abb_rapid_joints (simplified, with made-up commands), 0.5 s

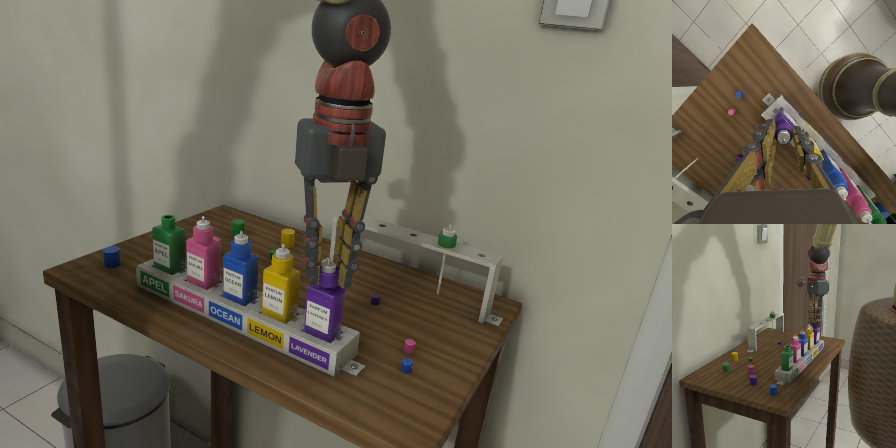R joints 26 27 40 86 1 27 88, 530 -240 132, 0 1 -100, -91 42 0, 25. Torso joints 400. Base. Camera 110 -671 433, 65 66 -38, 73 -68 9
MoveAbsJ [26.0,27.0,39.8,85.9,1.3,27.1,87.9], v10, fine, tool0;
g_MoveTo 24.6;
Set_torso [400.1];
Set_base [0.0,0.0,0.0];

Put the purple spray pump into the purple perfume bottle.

MoveAbsJ [25.7,27.1,39.9,85.9,0.5,26.6,150.0], v10, fine, tool0;
g_MoveTo 35.8;
